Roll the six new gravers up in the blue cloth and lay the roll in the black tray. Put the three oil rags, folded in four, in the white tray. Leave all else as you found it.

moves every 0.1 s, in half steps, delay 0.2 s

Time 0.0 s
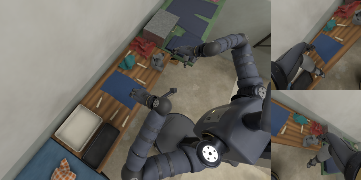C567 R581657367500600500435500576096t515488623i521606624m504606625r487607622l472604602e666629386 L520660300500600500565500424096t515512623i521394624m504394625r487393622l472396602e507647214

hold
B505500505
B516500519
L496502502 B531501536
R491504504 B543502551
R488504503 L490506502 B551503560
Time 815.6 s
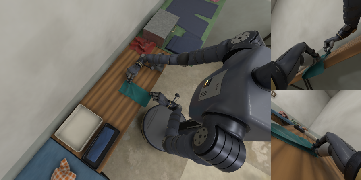C567 R501709352456567440461426446000t513542625i525546624m506551627r490543556l478542551e594661372 L543710327419544538540590482000t514458625i525451625m505450627r490457556l478458551e560674240

hold
R501502502502500499500 L503502503499500498500
R502504506504500498500 L506504508498500496500
R502502506503500497500 L507506510498500496500
R502502506503500497500 L505504507497500497500
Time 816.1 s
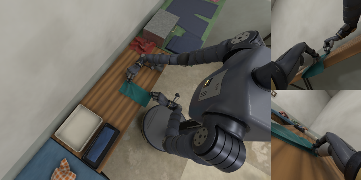C567 R501709352457568441460427445000t513542625i525546624m506551627r490543556l478542551e595661373 L543710328419545538541589482000t514458625i525451625m505450627r490457556l478458551e561674241

L503502503
hold
hold
hold
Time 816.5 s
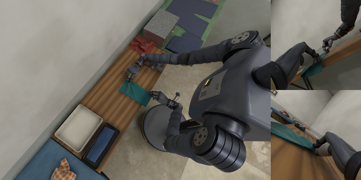C567 R502710353458569442459428444000t513542625i525546624m506551627r490543556l478542551e595661373 L544711329420547537542588480000t514458625i525451625m505450627r490457556l478458551e561674242

hold
R499498498t504521491i496493497m499488493r500500501l500500501 L500498500t503478491i496510496m500512493r500500501l500501501
R498496496t503512495i497498499m500493496r500498503l501498502 L498496501t502487495i497505498m500507495r500500503l501502502
R498494496t502497499i499509501m502506498r500499505l501498505 L496494502t501503499i500493500m502493499r500504506l501501505
R497494497t503498500i500507501m503503499r500498505l501498507 L496494502t502501499i499495500m502497498r500503508l501501505
R496494495t502489500i499511499m502512499r500499504l500499506 L496494502t501510499i500487499m502489498l500501504
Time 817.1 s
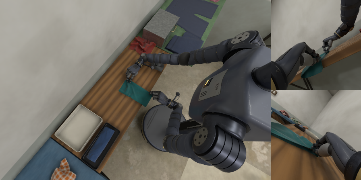C567 R501709352458569442459428444000t514542624i524549625m505552626r490541559l479540553e595661373 L544710329420547537542588480000t514459625i524450626m505448626r490458559l478460553e561674242

R498494494t501494500i500508500m501505500r500500502e505498507 L496494502t501506500i499494499m501496499r500500504l500500502
R498494496t500490500i500511500m501510500r500500502 L498494501t500511500i500489500m500490500l500500502
Rt500496500i500505501m500503500r500500502l500500501 L500496500t500505501i500496501m500496501
R502496504t500494500i500506500m500506500 L507498497502502499500t500507500i500493500m500493500
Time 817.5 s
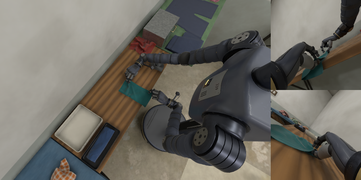C567 R501708352458570442459428444013t515533624i524561625m507561625r490541563l479539559e596661374 L543709329420547537542588480012t515467624i524439625m507440625r490460566l478460557e560674241

R507496510i500503500r500500502 L517498493i500497500m500496500l500500501
R512496517t500496500i500504500m500504500 L526498489500504500500t500505500i500495500m500495500
R513496520t500496500i500503500m500503500 L529498487
R512496519 L524498490500502500500t500504500i500496500m500496500l501501501
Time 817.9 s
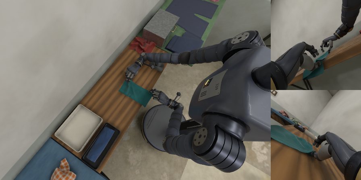C567 R502707354458569442459428444025t515527624i524567625m507567625r490541565l479539560e597660375 L546709328421547539542588480026t515473624i524433625m507433625r490460566l478460559e561674240

R511492515t500496500i500504500m500504500 L518498492500504500500t500503500i500497500m500497500
R518474516500506500500 L514498481502508504500t500505500i500496500m500495500
R529456518498512501500t500496500i500504500m500504500 L510498467503514507500
R541450515497514503500t500496500i500503500m500503500 L508498453506518508500t500505500i500495500m500495500
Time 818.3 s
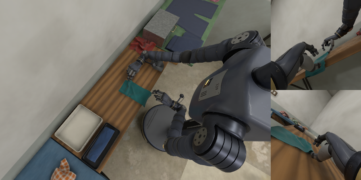C567 R505704358457569442458428445033t515523624i524571625m507571625r490541566l479539560e602661378 L551708325422546542541589479034t515478624i524428625m507428625r490460566l479461560e562674237

R547452508495518504500t500496500i500504500m500504500 L505498446507522510500i500497500m500497500
R546470496493520505500t500497500 L499500446507522512500t500505500i500495500m500496500e455486456
R544486486494522507500t500496500i500504500m500504500 L491500449509522511500i500497500
R550494479494524507500i500502500e588512467 L480504454508522509500t500505500i500496500m500496500
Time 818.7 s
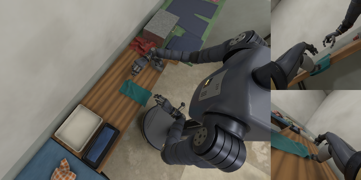C567 R514694360448567447453425453041t515519624i524575625m507575625r490541566l479539560e622664378 L552708315426538556530593477044t515483624i524423625m507423625r490460566l479461560e554671226

R556494474492526508500t500496500i500503500m500503500e592510456 L473506457508520508500
R560496468493528509500e594510440 L468508457508520508500t500504500i500496500m500496500
R563498464494528511500t500497500i500503500m500503500 L466512456510520509500m500497500
R562500462494528511500 L464514457509518507500t501504500i500496500m500496500
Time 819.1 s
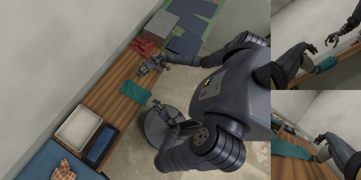C567 R526693355434561456449421466049t515515624i524579625m507579625r490541566l479539560e642666369 L547708305434529570520596479053t514488624i524419625m507419625r490460566l479461560e544667219

R559500464494526511500t500497500i500503500m500503500 L466512460507516506500i500497500m500497500
R557502465496526511500 L474512470506512504500t500504500i500496500m500496500
R554504464496526511500t500497500i500503500m499503500 L481508480503510503500t500503500i500497500
R553510460497524512500 L489504489
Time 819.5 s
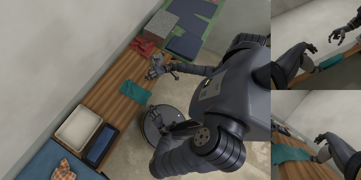C567 R541692346420553471451415482055t515512624i524582625m507582625r490541566l479539560e659666347 L540711296443521580513598483063t515492625i524414625m507414625r490460566l479461560e539664215

R550514455496524515500t500497500i500503500m500503500e525478387 L497502497501500502500
R549520451496524515500
R547526452497524514500t500497500i500503500m500502500
R539528453498524516500m500502500e496476425
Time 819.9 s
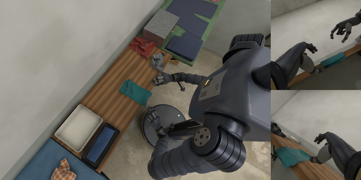C567 R551695338412544483457410492061t515509624i524585625m506585625r490541566l479539560e666661322 L539711295444520580512598483065t515493625i524413625m507413625r490460566l479461560e538664215

R529532455498522516500t500498500i500502500m500502500e493486459
R519538463498520516500e480500474
R512544471499522518500e465514485
R502552475502520519500e453526503
